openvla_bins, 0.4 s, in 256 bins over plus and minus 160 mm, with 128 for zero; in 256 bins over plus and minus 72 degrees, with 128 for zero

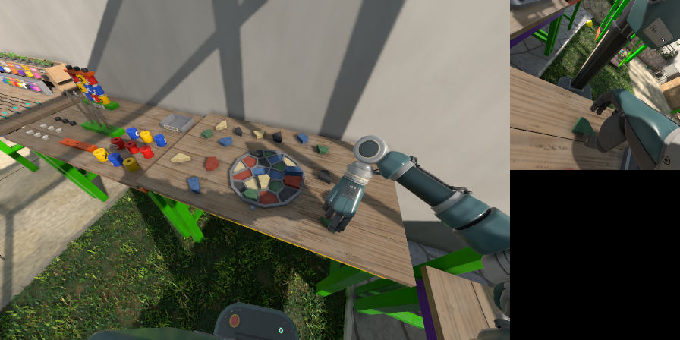R 254 151 522, 1 67 74, -57 61 -55, 46, tips 15 17 124, 23 77 125, 6 78 125, -10 40 66, -21 39 59. Base. Camera 552, 0 -67 -74

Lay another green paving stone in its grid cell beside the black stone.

128 138 139 128 126 126 121 128 128 128 128 128 128 128 128 128 128 128 128 128 128 128 128 128 128
